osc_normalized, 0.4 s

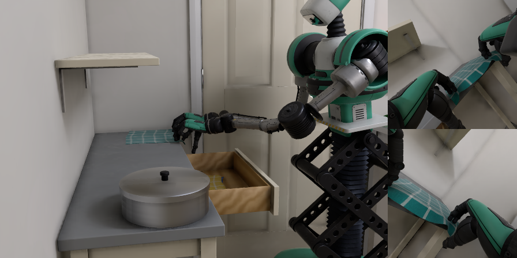R 590 -386 821, 69 -19 -70, 68 -18 71, 44, tips 9 4 126, 21 62 126, 4 63 127, -10 42 60, -22 41 54. L 597 -208 824, 56 -30 -78, -67 39 -63, 70, tips 10 22 118, 21 -62 126, 4 -64 127, -10 -40 66, -21 -39 60. Base. Camera 801 1386 1211, -16 -97 -21, -99 16 -2

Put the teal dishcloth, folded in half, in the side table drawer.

[0.000, 0.000, 0.000, 0.000, 0.000, 0.000, 0.75, 0.023, 0.150, -0.011, 0.000, 0.000, 0.000, 0.000, 0.000, 0.000, 0.000, 0.000, 0.000, 0.000, 0.000, 0.000, 0.000, 0.000, 0.000, 0.000, 0.000, 0.000, -0.40, 0.000, 0.000, 0.000, 0.000, 0.000, 0.000, 0.000, 0.000, 0.000, 0.000, 0.000, 0.000, 0.000, 0.000, 0.000, 0.000, 0.000, 0.000]
